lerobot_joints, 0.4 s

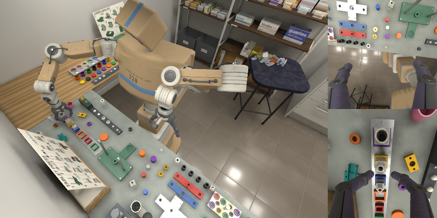R joints 93 52 -124 78 -59 8 -52, 398 -464 94, 0 0 -100, -98 17 0, 36, tips 0 -26 146, 0 26 146. L joints 147 36 -114 127 -72 43 -92, 288 243 395, 0 0 -100, 0 -100 0, 126, tips 0 75 146, 0 -74 147. Torso joints 611. Base. Camera 653 414 1081, -54 -26 -80, -48 87 4
{"right_j1.pos": 93.0, "right_j2.pos": 52.1, "right_j3.pos": -123.7, "right_j4.pos": 77.9, "right_j5.pos": -59.2, "right_j6.pos": 7.8, "right_j7.pos": -52.4, "right_grip.pos": 28, "right_thumb_x.pos": 0.0, "right_thumb_y.pos": -26.3, "right_thumb_z.pos": 145.8, "right_index_x.pos": 0.0, "right_index_y.pos": 26.1, "right_index_z.pos": 146.2, "left_j1.pos": 147.3, "left_j2.pos": 35.6, "left_j3.pos": -113.9, "left_j4.pos": 126.9, "left_j5.pos": -71.9, "left_j6.pos": 42.9, "left_j7.pos": -91.5, "left_grip.pos": 100, "left_thumb_x.pos": 0.0, "left_thumb_y.pos": 74.6, "left_thumb_z.pos": 146.0, "left_index_x.pos": 0.0, "left_index_y.pos": -74.0, "left_index_z.pos": 146.6, "t1.pos": 610.5, "forward.pos": 0.0, "left.pos": 0.0, "turn_left.pos": 0.0}

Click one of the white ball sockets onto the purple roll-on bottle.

{"right_j1.pos": 93.4, "right_j2.pos": 53.0, "right_j3.pos": -120.0, "right_j4.pos": 103.8, "right_j5.pos": -62.9, "right_j6.pos": -4.5, "right_j7.pos": -30.7, "right_grip.pos": 30, "right_thumb_x.pos": 0.0, "right_thumb_y.pos": -26.8, "right_thumb_z.pos": 145.8, "right_index_x.pos": 0.0, "right_index_y.pos": 26.7, "right_index_z.pos": 146.2, "left_j1.pos": 146.7, "left_j2.pos": 35.7, "left_j3.pos": -114.0, "left_j4.pos": 127.3, "left_j5.pos": -71.5, "left_j6.pos": 42.1, "left_j7.pos": -91.1, "left_grip.pos": 100, "left_thumb_x.pos": 0.0, "left_thumb_y.pos": 74.6, "left_thumb_z.pos": 146.0, "left_index_x.pos": 0.0, "left_index_y.pos": -74.0, "left_index_z.pos": 146.6, "t1.pos": 614.7, "forward.pos": 0.0, "left.pos": -0.2, "turn_left.pos": 0.0}
